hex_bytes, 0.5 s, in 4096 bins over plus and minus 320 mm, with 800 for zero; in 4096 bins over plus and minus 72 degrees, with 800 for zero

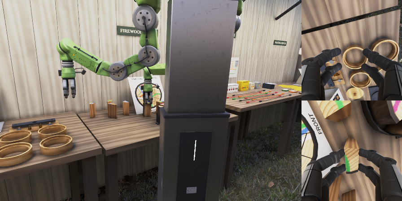R -16 373 1396, 0 100 0, 25 0 -97, 23, tips 19 -19 146, 18 20 146, -18 19 146, -18 -19 146. L -441 235 1025, 0 100 0, 31 0 -95, 43, tips 18 29 147, 18 -30 147, -18 -29 146, -18 30 146. Base. Camera 484, 1 25 97, 100 -2 0

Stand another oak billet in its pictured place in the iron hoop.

7FC7FE740800800800EFE800800800800800800800800800800800800800800800800800800A83800800800800800800800800800800800800800800800
